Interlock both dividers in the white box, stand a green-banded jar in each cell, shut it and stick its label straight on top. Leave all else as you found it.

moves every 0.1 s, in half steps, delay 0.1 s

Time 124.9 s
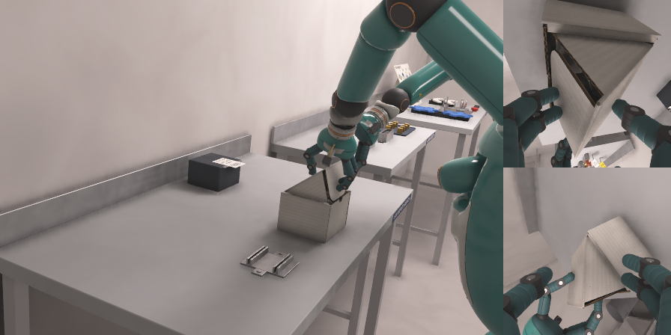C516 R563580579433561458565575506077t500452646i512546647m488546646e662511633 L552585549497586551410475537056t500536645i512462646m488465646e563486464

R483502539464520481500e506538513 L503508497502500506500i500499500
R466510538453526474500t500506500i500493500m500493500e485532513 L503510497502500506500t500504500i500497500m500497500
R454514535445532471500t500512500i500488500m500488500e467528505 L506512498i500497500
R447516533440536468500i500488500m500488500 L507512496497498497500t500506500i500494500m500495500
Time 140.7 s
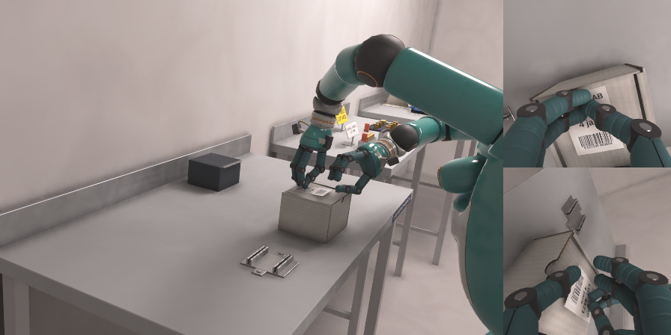C516 R560588547426540446455411495013t500484646i512515646m488515647e651564636 L540593558483599498576514563000t500504641i512496644m488493644e559512489

Lt500501501m500502501
Li500500501m500501501
R509502498507492502500 Lt500502501
R526502490517480507500 Li500499500
R538518488521474508500 Lt500503502m500500501
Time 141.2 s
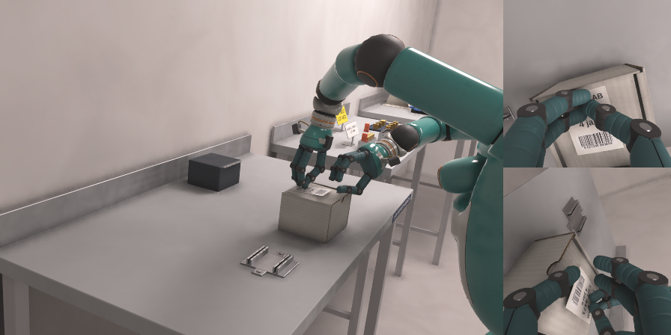C516 R561588546427541445456411492014t500484645i512515646m488515647e651562636 L540593558483599498576514563000t500504642i512496645m488493644e559512489

R539542490519474507500 Li500498501
R534558494517480504500 L503516500500500503500
R527564497511486504500 L503510497502500509500e508486503
R513554502507490502500 L503508497503500513500
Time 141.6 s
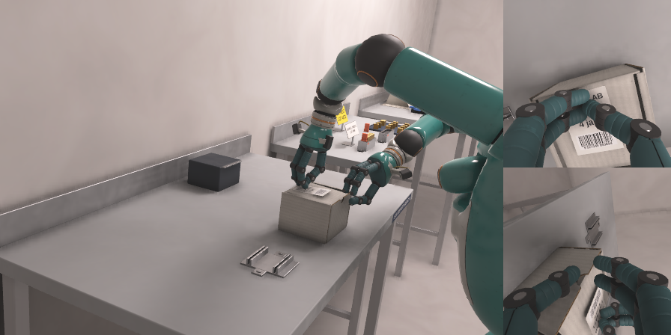C516 R570596544435546439464411472014t500484645i512515646m488515647e654558637 L540593558482598498576515563000t500504642i512494645m488493644e559512489

R495534510504494502500 L503506497502498514500
R489516509 L512506492501498510500t500504502
L527508482500500506500i500499500m500499501
R498502501 L535508477t500505502m500498501
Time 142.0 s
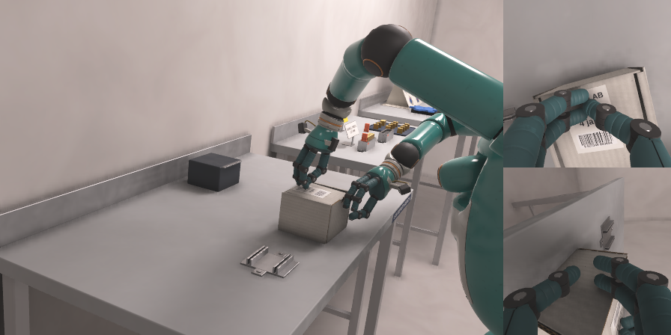C516 R570604545437546438467411467014t500484645i512515646m488515647e654559637 L541593558473596500574521564000t500504642i512494645m488493644e562507489

L537508475i500498501m500498502
L538508477
L538508477t500504502m500499501
L516498494
